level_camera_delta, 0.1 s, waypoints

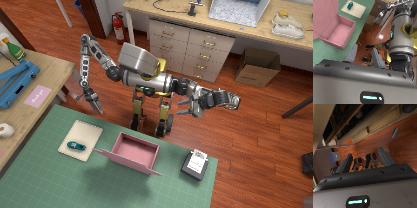R -443 1157 589, 33 75 -58, -75 58 32, 76. L 115 768 392, -76 65 11, 14 0 99, 44. Base. Camera 1917, 0 88 48, 100 0 0

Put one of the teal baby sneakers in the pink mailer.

R487528511506518498500 L500500500500500500500
